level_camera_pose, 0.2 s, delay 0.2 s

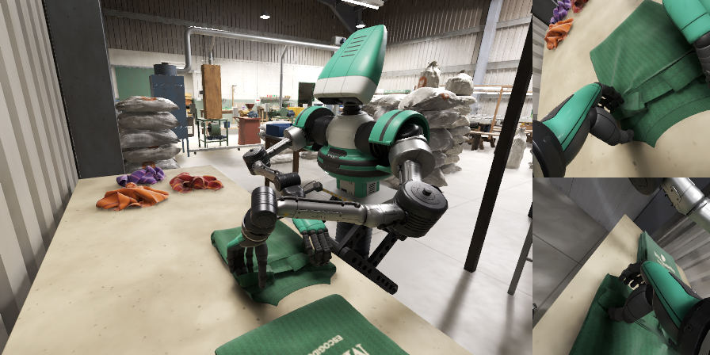R 141 412 626, 7 99 -15, 47 -17 -87, 58, tips 15 10 124, 21 83 125, 4 83 125, -13 84 122, -28 86 109. L -23 410 533, 8 99 -15, 48 -17 -86, 58, tips 15 -10 124, 21 -83 126, 4 -84 125, -12 -84 122, -27 -86 110. Base. Camera 1268, 0 29 96, 100 -1 0
R535603406507599485547483413058t500500500i500500500m500500500r500500500l500500500 L494602383508599485548483414058t500500500i500500500m500500500r500500500l500500500 B500500500

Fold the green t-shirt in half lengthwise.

Rt499500501m500501500l500500501 L495603383509599485548483414058i499499500r499500500
